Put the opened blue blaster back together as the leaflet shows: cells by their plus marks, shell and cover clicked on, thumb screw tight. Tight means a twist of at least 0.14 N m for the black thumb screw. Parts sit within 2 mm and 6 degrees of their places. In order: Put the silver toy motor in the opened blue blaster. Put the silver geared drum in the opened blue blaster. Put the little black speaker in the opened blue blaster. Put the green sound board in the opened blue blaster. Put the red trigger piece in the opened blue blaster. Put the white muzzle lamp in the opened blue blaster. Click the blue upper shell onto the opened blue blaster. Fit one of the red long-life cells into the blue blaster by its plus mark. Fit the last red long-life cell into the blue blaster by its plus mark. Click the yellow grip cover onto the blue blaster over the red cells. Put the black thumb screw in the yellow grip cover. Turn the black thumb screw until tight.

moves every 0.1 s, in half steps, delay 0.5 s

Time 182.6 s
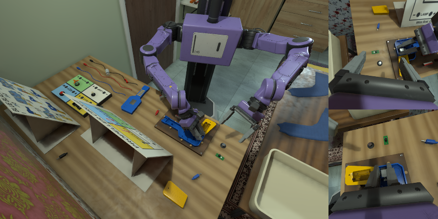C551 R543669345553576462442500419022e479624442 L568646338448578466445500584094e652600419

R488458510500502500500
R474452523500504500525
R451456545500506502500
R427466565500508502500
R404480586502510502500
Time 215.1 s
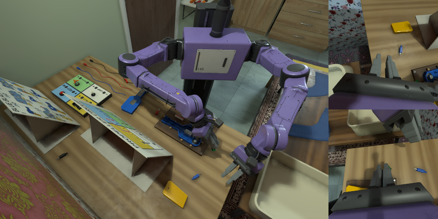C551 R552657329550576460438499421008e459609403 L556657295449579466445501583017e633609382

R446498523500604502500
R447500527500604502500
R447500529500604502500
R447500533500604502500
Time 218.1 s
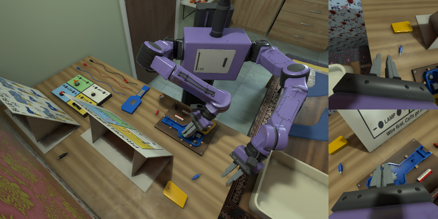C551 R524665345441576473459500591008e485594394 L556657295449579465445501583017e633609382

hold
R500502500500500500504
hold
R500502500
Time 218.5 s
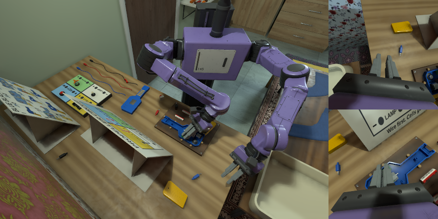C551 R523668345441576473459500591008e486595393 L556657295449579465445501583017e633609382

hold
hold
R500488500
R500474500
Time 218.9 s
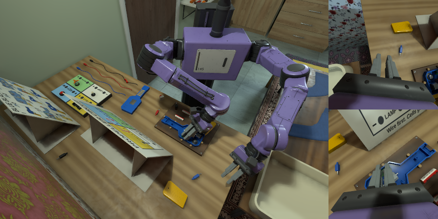C551 R523668345441576473459500591012e486596393 L556657295449579465445501583017e633609382

R500456500
R500444502
R500446502
R500454500
R500470500
hold
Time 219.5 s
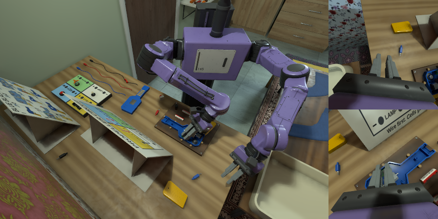C551 R523667345441576473459500591012e485595393 L556657295449579465445501583017e633609382

hold
hold
hold
B499500499
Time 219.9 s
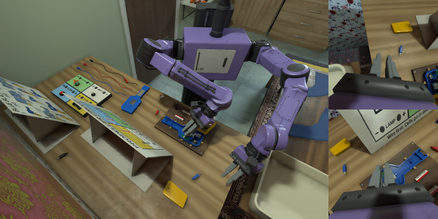C551 R523658345441576473458500591012e485590396 L556657295449579465445501583017e633609382

B492500491
B478500476
R496498504 L496496504 B462501458
L494492510 B449503444
B440504435
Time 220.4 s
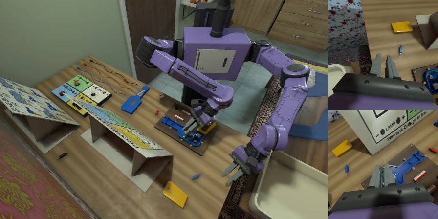C551 R523657345441576473459500591012e485589396 L556657295449579465445501583017e633609382

R498498504 L496498504 B437504433
B440503438
L502500498 B448503445
B460502458
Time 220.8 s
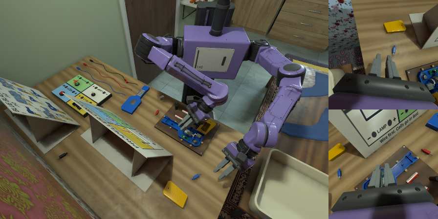C551 R515657358439576478466499594012e479589418 L544658305447579470451500587017e625609389

L502502496 B476501474
hold
R504504492 L506506490
hold
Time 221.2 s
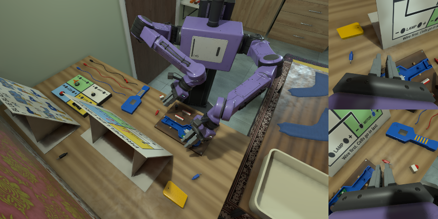C551 R499657390436576488481500598012e474589449 L519657334443579478466501594017e614609400

hold
R500496504
hold
hold
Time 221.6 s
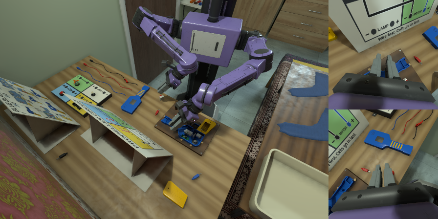C551 R493657408435576493489500599012e473589468 L509657350441579483473501596017e609609408

hold
hold
hold
R492500504500492498525
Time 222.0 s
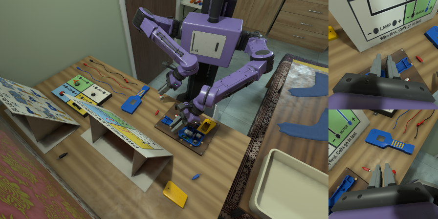C551 R494657407435576493489500599012e473589468 L509657349441579483474501596017e609609408

R484502510502484494500
R466502521502468490500
R453504533504452484500
R435504545508434480500
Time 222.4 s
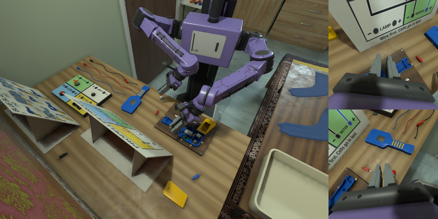C551 R493657407435576493489500599012e473589468 L509657349441579483474501596017e609609408

R425506555512420476500
R417506562516412476500
R415506568516408478500
R415504570516406482500
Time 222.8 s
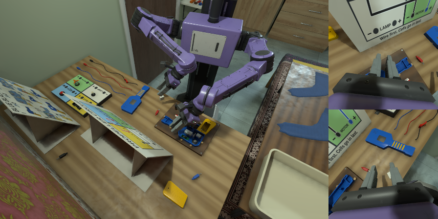C551 R491657409439578488479499598037e465590474 L509657349441579483474501596017e609609407

R413504572512406488500
R411504570504404496500
R409504568496404500500
R409502570488404502500
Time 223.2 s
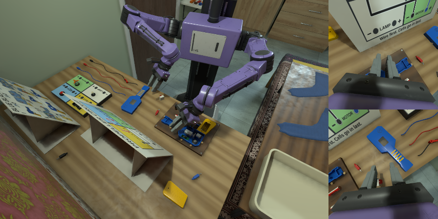C551 R479658417459586470440499580037e446598501 L509657349441579483474501596017e609609407

R411502570484404502500
R413506568480408500500
R419512564480414500500
R431520555484426498500
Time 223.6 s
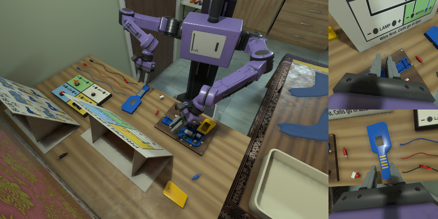C551 R465658428483590460408500539037e441616531 L509657349441579483474501596017e609609407

R447528545488442498500
R467534531492462498500
R482534516496478498500
R492526508498490500500
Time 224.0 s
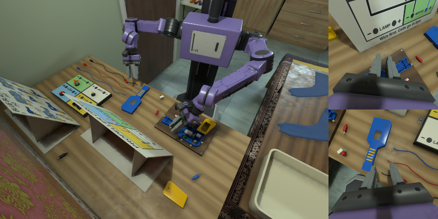C551 R451659439507586449401501488037e447635550 L509657349441579483474501596017e609609407

R496516502
hold
R500502500
hold
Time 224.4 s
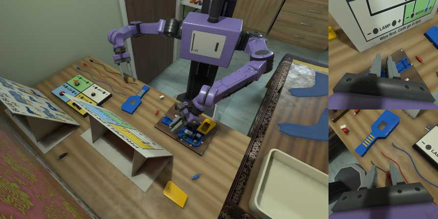C551 R443663446524582448409500458037e450639554 L509657349441579483474501596017e609609407

hold
hold
R500506498
R500516496
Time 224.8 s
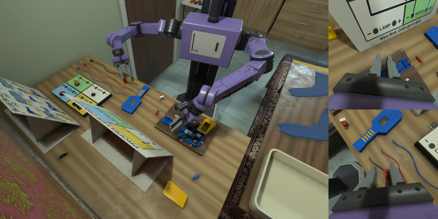C551 R442666447525582448410500456037e450640554 L509657349441579483474501596017e609609408

R500530494
R502538494500500500485
R502538496
R500532498
R500520500
R500510500
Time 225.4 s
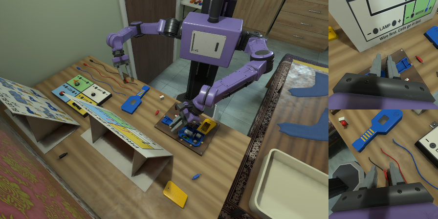C551 R442668446525582448410500456037e450640554 L509657349441579483474501596017e609609408

hold
hold
hold
R500500500500500500488
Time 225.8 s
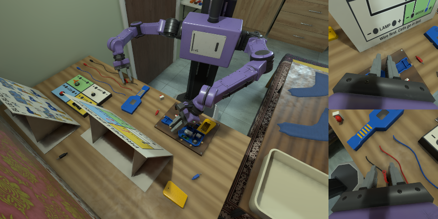C551 R442673446525582448410500456022e451640554 L509657349441579483474501596017e609609408

hold
R500500500500500500497
hold
hold
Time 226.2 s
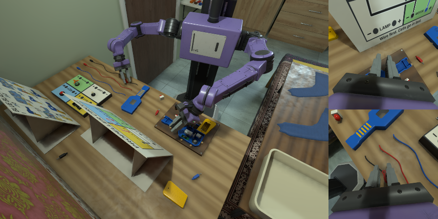C551 R442674446525582448410500456022e451640554 L509657349441579483474501596017e609609408

hold
R500488500
R500474500
R500444500
R500420500
R500416500
R502428500
R502454500
